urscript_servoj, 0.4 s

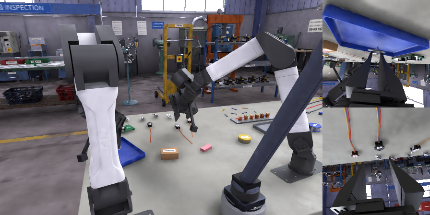R joints 36 20 105 16 118 26, 471 -82 878, 73 -6 -69, 3 100 -5, 54. L joints -1 -1 129 28 52 -55, 380 233 864, 34 -60 -73, 88 48 1, 18. Camera -290 329 1233, 87 -36 -33, -38 -92 -1
servoj([0.6230, 0.3424, 1.8321, 0.2854, 2.0597, 0.4616]) # right
rq_move(72) # right
servoj([-0.0252, -0.0107, 2.2460, 0.4884, 0.9162, -0.9624]) # left
rq_move(193) # left

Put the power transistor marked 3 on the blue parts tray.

servoj([0.6363, 0.1910, 1.8210, 0.4443, 2.0677, 0.4714]) # right
servoj([-0.0265, 0.0149, 2.2772, 0.4345, 0.9126, -0.9674]) # left
rq_move(210) # left
